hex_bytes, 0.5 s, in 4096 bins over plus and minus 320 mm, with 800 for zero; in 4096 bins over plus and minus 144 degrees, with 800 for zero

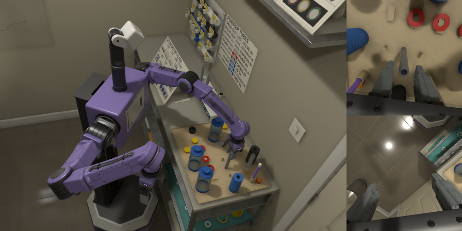R -18 966 554, 0 100 0, 34 0 94, 94. L 395 1231 931, 0 100 1, -28 -1 96, 36. Base. Camera 1366, 5 72 70, 100 -7 0

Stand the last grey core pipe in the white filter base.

8008008008008008000008008008588038008009D0800800800
